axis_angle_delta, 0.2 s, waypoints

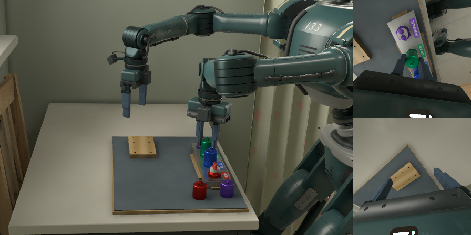R 538 -196 118, 0 0 -100, -43 -90 0, 110. L 346 -30 71, 0 -1 -100, -83 56 0, 33. Base. Camera 625 1305 622, -13 -93 -33, -99 12 5

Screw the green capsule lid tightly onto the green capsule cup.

right position: -0.1 0.0 0.0; rotation: -0.50 -0.48 -0.72 0.2
left position: 0.0 0.0 -0.1; rotation: 0.01 -0.01 -1.00 28.4; gripper: 1.6
base: -0.1 0.0 0.0
